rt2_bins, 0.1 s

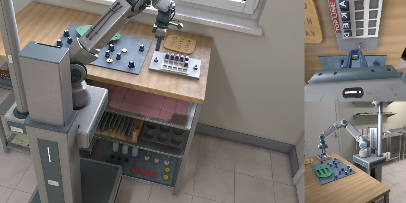R 519 -301 101, 3 5 -100, -100 -2 -3, 20. Base. Camera -948 -419 971, 76 5 -65, 17 -98 11

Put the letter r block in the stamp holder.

0 125 110 127 130 127 128 255 128 128 128
